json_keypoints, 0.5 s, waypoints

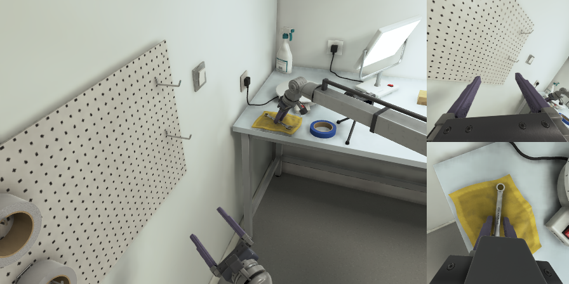R 934 -539 899, 39 -17 -91, -39 -92 0, 25. L 769 314 1132, 90 -43 7, -41 -77 50, 80. Camera 438 744 1765, 46 -67 -58, -85 -52 -7
{"right": {"points": [887.4, -519.4, 1007.5, 942.8, -518.6, 898.7, 925.5, -559.9, 898.8]}, "left": {"points": [661.2, 366.0, 1123.4, 748.8, 276.0, 1157.0, 789.5, 352.5, 1107.6]}}

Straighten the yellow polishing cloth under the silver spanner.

{"right": {"points": [866.7, -511.7, 1016.0, 939.7, -508.5, 915.4, 913.3, -568.4, 915.6]}, "left": {"points": [661.2, 366.0, 1123.6, 748.8, 276.0, 1157.0, 789.5, 352.5, 1107.6]}}
